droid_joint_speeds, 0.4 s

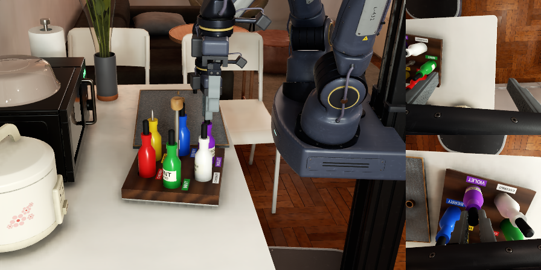R joints -65 51 -33 103 14 46 14, 365 59 923, 0 0 -100, -26 96 0, 15. L joints 0 -2 -16 99 -20 78 -12, 349 383 1110, 0 0 -100, 0 100 0, 110. Torso joints 529. Base. Camera 348 1308 1474, 2 -90 -44, -100 -3 2

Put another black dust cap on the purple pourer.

[0.00, 0.00, 0.00, 0.00, 0.00, 0.00, 0.00, 0.75, 0.00, 0.00, 0.00, 0.00, 0.00, 0.00, 0.00, 0.00, 0.000, 0.000, 0.000, 0.000]
